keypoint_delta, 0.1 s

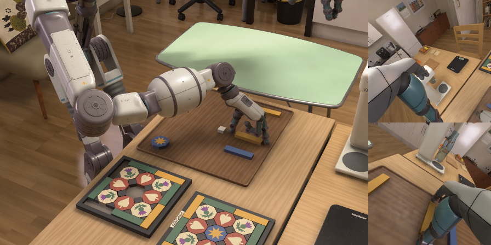R 214 1110 1429, 0 100 0, 86 0 -51, 77, tips 22 -8 153, 22 124 155, 9 54 93. L 370 636 1437, 0 100 0, -65 0 76, 119, tips 22 14 152, 30 -130 154, 6 -130 154. Camera 1135, -1 59 80, 100 1 0

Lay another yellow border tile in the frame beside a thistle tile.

R500500500506500497494500504t500505500i500495500m500501500 L500500500
